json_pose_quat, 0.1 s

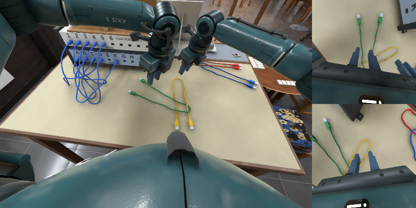R 591 -44 96, 19 21 -96, 75 -66 1, 26. L 476 72 131, 13 17 -98, 81 -59 1, 26. Base. Head 8 52. Camera 104 11 464, 61 9 -79, 14 -99 0
{"right": {"position": [0.591, -0.044, 0.096], "rotation": [0.056, -0.903, -0.406, -0.132], "gripper": 0.026}, "left": {"position": [0.476, 0.072, 0.131], "rotation": [0.045, -0.887, -0.449, -0.096], "gripper": 0.026}, "base": [0.000, 0.000, 0.000], "head": [0.140, 0.908]}

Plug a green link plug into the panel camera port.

{"right": {"position": [0.604, -0.045, 0.093], "rotation": [0.084, -0.830, -0.534, -0.136]}, "left": {"position": [0.457, 0.022, 0.114], "rotation": [0.028, -0.836, -0.546, -0.055]}}
